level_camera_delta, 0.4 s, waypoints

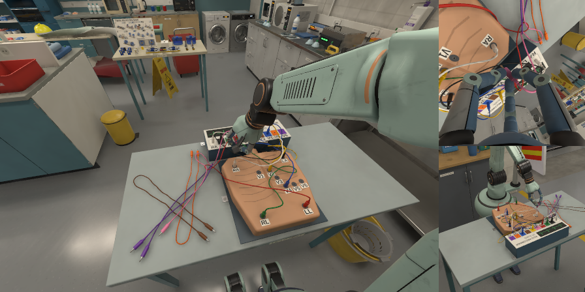R 63 415 419, -24 91 34, -46 -41 79, 12, tips 0 -20 146, 11 2 146, -11 1 145. Base. Head -13 46. Camera 587, 0 72 70, 100 0 0

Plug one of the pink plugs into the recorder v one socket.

R560500571527463523488t500500500i483498492m517498491 B500500500 E500500
